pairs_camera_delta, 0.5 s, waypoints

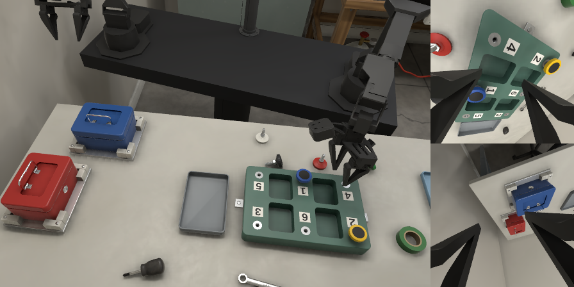R -424 -305 892, -5 95 31, 99 9 -12, 66. L 307 75 773, -13 83 54, 7 55 -83, 60. Camera 748, 2 -62 -78

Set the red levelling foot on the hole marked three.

R: position x=+0 y=+0 z=+0 | L: position x=-11 y=-55 z=+65 rotation rx=-1.6 ry=+38.7 rz=+0.1
